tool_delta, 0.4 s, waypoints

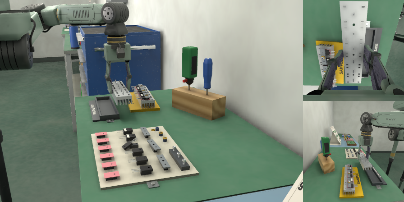R -117 272 1031, 0 100 0, -97 0 -25, 50. Base. Camera 1130, 0 30 95, 100 1 0

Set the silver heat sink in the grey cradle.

R451542521499500500490 B500500500
